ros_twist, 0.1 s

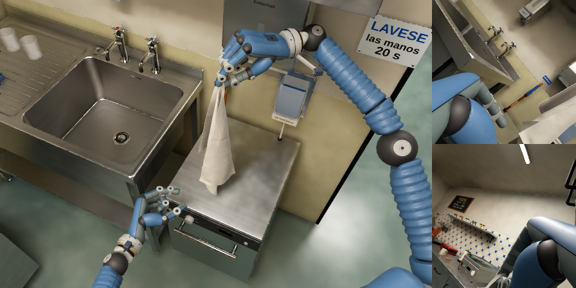R 750 123 609, -3 77 -64, 5 64 76, 0, tips 26 63 196, 31 86 198, 11 72 101, -19 69 90. L 664 322 140, 9 -99 -9, -100 -9 0, 23, tips 26 -41 198, 28 -109 200, 11 -70 120, -18 -65 106. Camera 28 428 1335, 56 -23 -80, -35 -94 2

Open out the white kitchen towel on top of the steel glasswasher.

right_twist: {linear: {x: 0.000, y: 0.000, z: 0.000}, angular: {x: 0.00, y: 0.00, z: 0.00}}
right_gripper: {position: 0.000}
right_thumb: {thumb_x: 0.000, thumb_y: 0.000, thumb_z: 0.000}
right_index: {index_x: 0.000, index_y: 0.000, index_z: 0.000}
right_middle: {middle_x: 0.000, middle_y: 0.000, middle_z: 0.000}
right_ring: {ring_x: 0.000, ring_y: 0.000, ring_z: 0.000}
left_twist: {linear: {x: 0.000, y: 0.000, z: 0.000}, angular: {x: 0.00, y: 0.00, z: 0.00}}
left_gripper: {position: 0.023}
left_thumb: {thumb_x: 0.000, thumb_y: 0.000, thumb_z: 0.000}
left_index: {index_x: 0.000, index_y: 0.000, index_z: 0.000}
left_middle: {middle_x: 0.000, middle_y: 0.000, middle_z: 0.000}
left_ring: {ring_x: 0.000, ring_y: 0.000, ring_z: 0.000}
